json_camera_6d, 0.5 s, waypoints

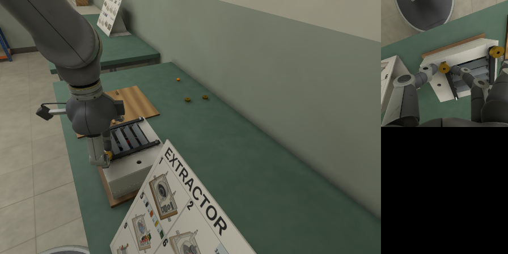R -217 64 531, -6 75 66, -18 -66 73, 32, tips 0 -29 176, 30 125 157, 0 27 178, -30 123 158. Base. Camera 511, 5 -78 -63
{"arm": {"position": [-0.217, 0.064, 0.531], "rotation": [-0.982, 0.074, -0.175, -0.180, -0.658, 0.732], "gripper": 0.032, "thumb": [0.000, -0.029, 0.176], "index": [0.030, 0.125, 0.157], "middle": [0.000, 0.027, 0.178], "ring": [-0.030, 0.123, 0.158]}, "base": [0.000, 0.000, 0.000]}

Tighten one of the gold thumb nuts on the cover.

{"arm": {"position": [-0.217, 0.064, 0.532], "rotation": [-0.348, 0.572, -0.743, -0.933, -0.291, 0.213], "gripper": 0.032, "thumb": [0.000, -0.029, 0.176], "index": [0.030, 0.126, 0.156], "middle": [0.000, 0.027, 0.178], "ring": [-0.030, 0.124, 0.158]}, "base": [0.000, 0.000, 0.000]}
